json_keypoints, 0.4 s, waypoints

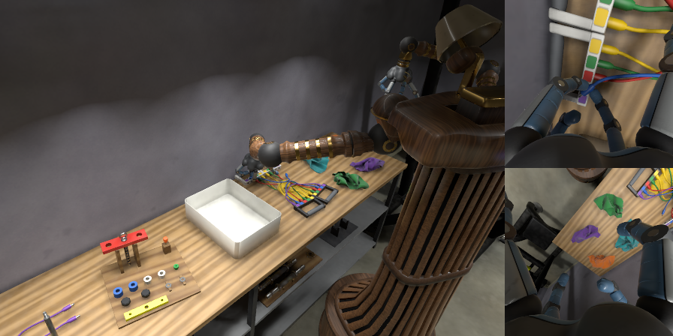R 569 -152 527, 0 0 -100, 88 47 0, 163, tips 0 -148 155, 79 1 179, 0 35 132, -80 0 179. L 676 585 42, 21 -2 -98, -9 -100 0, 163, tips 0 149 155, 14 0 177, 0 -34 132, -15 1 178. Base. Camera -899 1087 1170, 80 -25 -54, -27 -96 5
{"right": {"points": [568.3, -151.8, 646.7, 488.0, -194.7, 526.4, 649.5, -109.0, 527.0], "thumb": [0.0, -148.0, 154.8], "index": [79.4, 0.6, 179.4], "middle": [0.2, 34.5, 131.9], "ring": [-80.1, -0.1, 179.0]}, "left": {"points": [650.2, 587.0, 159.0, 668.0, 493.8, 41.6, 683.5, 676.3, 41.9], "thumb": [0.0, 148.5, 154.7], "index": [14.3, -0.1, 177.2], "middle": [0.1, -34.2, 132.2], "ring": [-14.5, 0.6, 177.6]}, "base": [0.0, 0.0, 0.000]}

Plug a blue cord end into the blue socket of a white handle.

{"right": {"points": [569.1, -151.6, 646.5, 488.8, -194.5, 526.2, 650.2, -108.8, 526.7], "index": [80.1, 1.4, 179.3], "middle": [0.2, 34.7, 132.1], "ring": [-79.7, -0.1, 179.0]}, "left": {"points": [645.0, 587.4, 149.0, 667.4, 493.7, 32.8, 682.2, 676.2, 32.7], "thumb": [0.0, 148.4, 154.9], "index": [6.1, 0.2, 173.5], "middle": [0.1, -33.7, 132.7], "ring": [-7.9, 0.0, 174.5]}}
